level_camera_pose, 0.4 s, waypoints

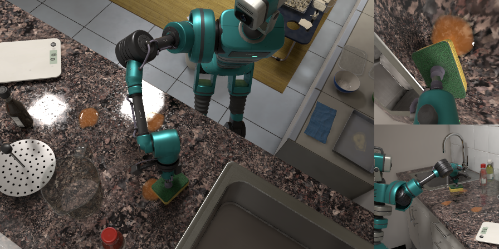R 25 997 312, 5 92 -39, -52 36 78, 40. Camera 1024, 8 88 47, 100 -9 0
R506749328505592461448536578040

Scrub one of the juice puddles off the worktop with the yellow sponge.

R492750318499592460431528567040
